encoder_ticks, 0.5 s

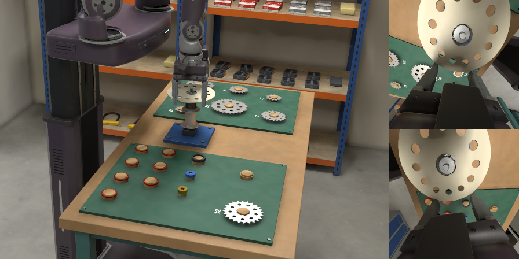R joints -32 29 33 121 8 -4 -81, 279 -55 148, 1 0 -100, 97 26 1, 75. L joints -30 20 45 125 12 -10 -55, 237 97 150, 1 3 -100, -96 -27 -2, 74. Torso joints 906. Base. Camera 774 -1560 793, -27 86 -42, 95 32 4
1684,2377,2423,3429,2139,2005,1128,75,1706,2277,2558,3472,2180,1936,1417,74,906,0,0,2048

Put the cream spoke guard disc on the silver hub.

1681,2398,2458,3387,2034,1975,1236,72,1711,2298,2597,3419,2107,1916,1477,72,906,0,0,2048
